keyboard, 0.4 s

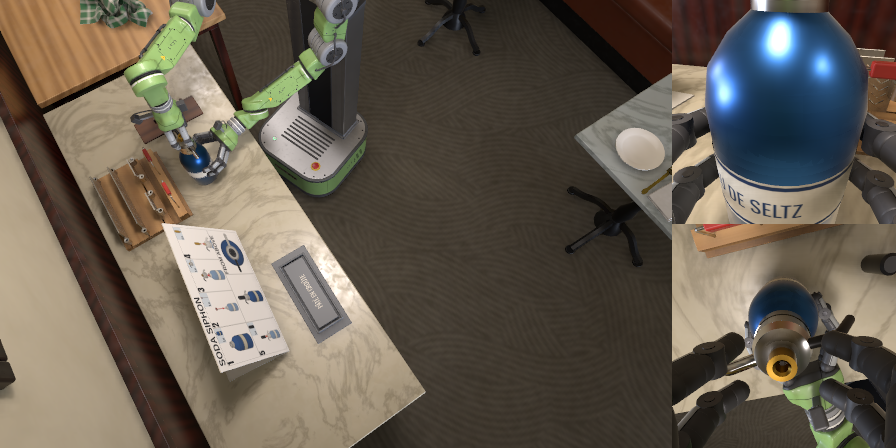R -447 1129 678, 0 100 0, -37 1 93, 50, tips 19 -33 147, 18 33 147, -18 33 146, -18 -33 147. L -442 1293 680, -71 17 -68, -69 0 72, 82, tips 18 49 147, 18 -49 147, -18 -49 147, -18 50 147. Base. Camera 2180, 0 94 34, 100 0 0

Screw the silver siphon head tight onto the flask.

R> a1 q46 L> x15
